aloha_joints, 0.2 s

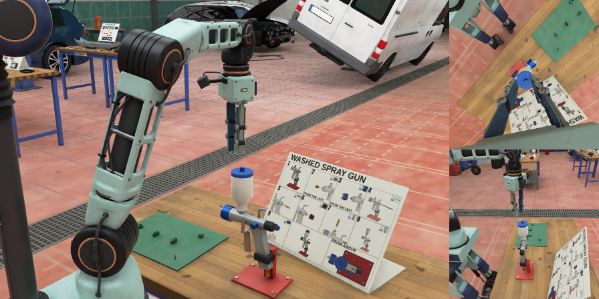R joints 57 14 70 87 -13 88 42, 457 2 384, 0 1 -100, 50 87 1, 34. Torso joints 386. Base. Camera -471 -679 743, 75 58 -31, 61 -79 0
[0.999, 0.247, 1.216, 1.515, -0.224, 1.534, 0.735, 0.24, 0.386, 0.000, 0.000, 0.000]

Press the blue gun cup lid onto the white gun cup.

[1.049, 0.177, 1.237, 1.503, -0.160, 1.579, 0.703, 0.24, 0.386, 0.000, 0.000, 0.000]
